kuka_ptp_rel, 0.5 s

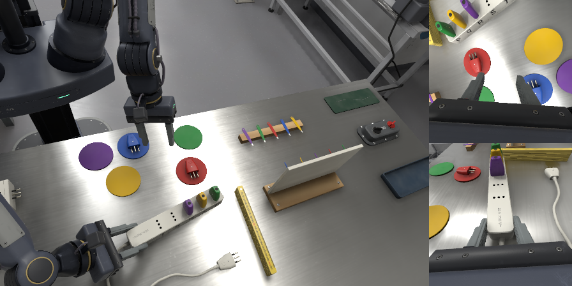R joints -8 84 -5 35 48 66 72, 658 93 875, -3 85 -53, 100 4 0, 44. L joints -9 23 -7 116 -47 30 3, 476 228 956, 34 7 -94, -53 -81 -25, 58. Torso joints 535. Camera 849 43 1589, -40 41 -82, 50 85 19

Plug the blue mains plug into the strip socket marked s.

R: PTP_REL {A1 -0.01, A2 0.06, A3 -0.02, A4 -0.17, A5 -0.02, A6 0.08, A7 0.11}
R: GRIP(34.5)
L: PTP_REL {A1 -18.95, A2 -2.89, A3 -23.01, A4 15.28, A5 -37.01, A6 -21.10, A7 51.36}
